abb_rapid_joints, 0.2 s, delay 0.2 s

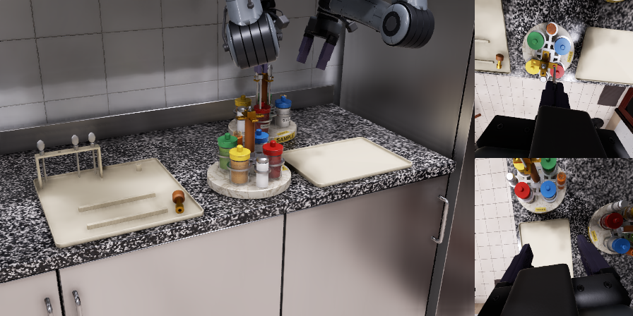R joints -24 -8 -5 127 40 -109 -131, 269 -165 1147, -3 37 -93, 100 9 0, 80. L joints -25 -4 -28 126 -46 -111 64, 208 33 1164, 0 1 -100, -8 -100 -1, 6. Torso joints 776. Base. Camera -1056 720 1522, 83 -41 -39, -44 -90 1
T_ROB_R: MoveAbsJ [-24.0,-8.5,-5.4,127.0,39.5,-108.7,-131.5], vmax, fine, tool0;
T_ROB_R: g_MoveTo 80.0;
T_ROB_L: MoveAbsJ [-25.2,-3.9,-28.5,126.0,-46.4,-111.3,64.4], vmax, fine, tool0;
T_ROB_L: g_MoveTo 5.6;
Set_torso [776.4];
Set_base [0.0,0.0,0.0];

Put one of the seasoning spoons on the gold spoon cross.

T_ROB_R: MoveAbsJ [-24.0,-8.5,-5.4,127.0,39.5,-108.7,-131.6], vmax, fine, tool0;
T_ROB_L: MoveAbsJ [-25.1,-3.3,-28.3,125.2,-46.6,-109.9,64.9], vmax, fine, tool0;
T_ROB_L: g_MoveTo 0.0;
